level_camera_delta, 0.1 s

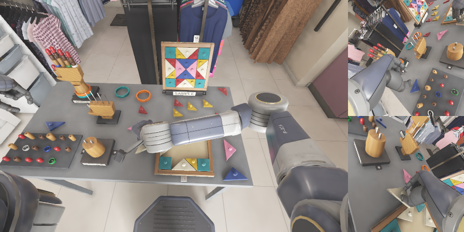R -117 546 258, 0 100 0, -59 0 81, 4, tips 15 31 124, 16 57 125, 6 43 74, -10 40 66, -21 39 60. L -512 398 323, 1 100 0, -60 0 -80, 14, tips 15 -27 124, 15 -68 125, 7 -44 74, -10 -40 66, -21 -39 59. Base. Head 2 55. Camera 618, 0 82 57, 100 0 0

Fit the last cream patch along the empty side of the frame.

R548496501500473500496t502513496i502489496m500500497r500500497l501500497 L501500500500500500500t500500500i500500500m500500500r500500500l500500500 B500500500
